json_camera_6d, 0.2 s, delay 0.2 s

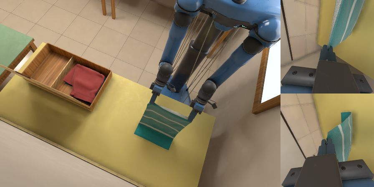R 74 50 1101, -33 83 45, 24 -38 89, 5. L 308 154 1079, -33 83 45, 25 -38 89, 3. Base. Camera 1403, 9 -38 -92
{"right": {"position": [0.074, 0.050, 1.101], "rotation": [-0.912, -0.403, 0.074, 0.241, -0.382, 0.892], "gripper": 0.005}, "left": {"position": [0.308, 0.154, 1.079], "rotation": [-0.910, -0.406, 0.084, 0.251, -0.380, 0.890], "gripper": 0.003}, "base": [0.000, 0.000, 0.000]}

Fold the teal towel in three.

{"right": {"position": [0.091, 0.024, 1.165], "rotation": [-0.910, -0.408, 0.078, 0.262, -0.419, 0.869], "gripper": 0.000}, "left": {"position": [0.325, 0.128, 1.144], "rotation": [-0.909, -0.409, 0.079, 0.262, -0.414, 0.872], "gripper": 0.000}, "base": [0.000, 0.000, 0.000]}
